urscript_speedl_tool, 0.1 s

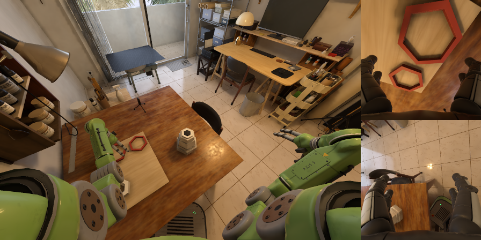R 532 533 270, 17 88 44, 45 33 -83, 126, tips 18 -74 147, 18 74 147, -18 74 147, -18 -74 147. L -443 780 391, 8 100 3, -80 5 60, 126, tips 19 92 134, 18 -92 135, -18 -92 135, -18 92 135. Base. Camera 860, 0 78 63, 100 0 0

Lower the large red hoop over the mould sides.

speedl(in_tool([0.000, 0.000, 0.000, 0.00, 0.00, 0.00]), a=5) # right
rq_move(0) # right
set_thumb([0.000, 0.000, 0.000]) # right
set_index([0.000, 0.000, 0.000]) # right
set_middle([0.000, 0.000, 0.000]) # right
set_ring([0.000, 0.000, 0.000]) # right
speedl(in_tool([0.114, 0.054, 0.032, -0.09, 0.15, -0.33]), a=5) # left
rq_move(0) # left
set_thumb([0.000, 0.000, 0.000]) # left
set_index([0.000, 0.000, 0.000]) # left
set_middle([0.000, 0.000, 0.000]) # left
set_ring([0.000, 0.000, 0.000]) # left
set_base([0.000, 0.000, 0.00])
